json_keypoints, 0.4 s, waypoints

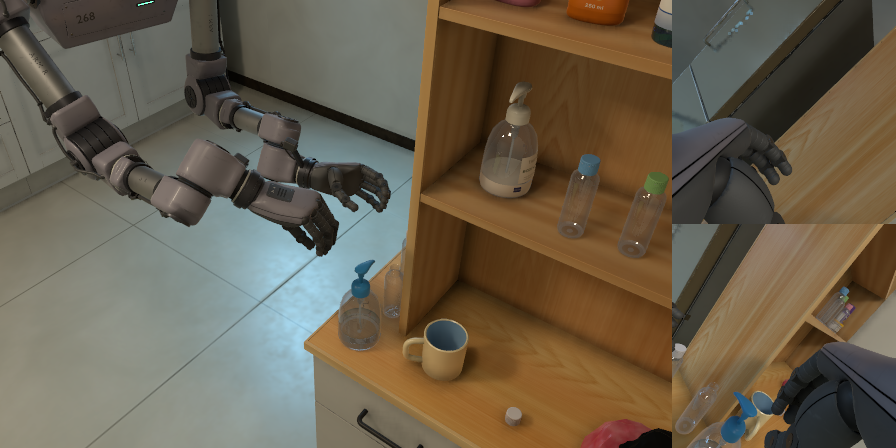R 645 51 1145, 26 25 -93, 68 64 36, 15, tips 15 32 124, 22 61 125, 5 62 125, -12 62 122, -31 63 109. L 574 228 1106, 98 -17 -12, -18 -98 -4, 52, tips 15 -13 125, 23 -80 125, 5 -80 125, -14 -81 121, -35 -81 110. Base. Camera 1302 -435 1837, -61 49 -63, 63 78 0
{"right": {"points": [613.4, 20.7, 1256.5, 632.8, 39.5, 1138.4, 656.3, 61.6, 1150.8], "thumb": [15.3, 32.0, 124.5], "index": [21.7, 61.4, 124.9], "middle": [5.0, 61.8, 125.3], "ring": [-12.1, 61.9, 121.9], "little": [-31.5, 63.3, 109.4]}, "left": {"points": [456.6, 248.9, 1120.3, 567.4, 192.6, 1104.9, 580.4, 263.6, 1107.6], "thumb": [15.0, -12.7, 124.5], "index": [23.5, -80.0, 125.1], "middle": [5.0, -80.0, 125.1], "ring": [-13.8, -80.6, 121.4], "little": [-35.1, -80.8, 109.7]}, "base": [0.0, 0.0, 0.000]}

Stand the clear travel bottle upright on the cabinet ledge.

{"right": {"points": [613.7, 20.9, 1256.5, 633.1, 39.7, 1138.3, 656.7, 62.0, 1150.8], "thumb": [15.3, 32.2, 124.5], "index": [21.7, 61.5, 124.8], "middle": [5.0, 61.8, 125.8], "ring": [-12.5, 61.8, 121.9], "little": [-30.9, 63.4, 109.4]}, "left": {"points": [454.9, 249.4, 1120.6, 565.8, 193.0, 1105.7, 578.8, 264.1, 1108.6], "thumb": [15.1, -12.6, 124.5], "index": [23.8, -79.7, 125.1], "middle": [5.0, -80.1, 125.1], "ring": [-13.9, -80.1, 121.3], "little": [-35.6, -80.9, 109.7]}, "base": [0.0, 0.2, 0.000]}
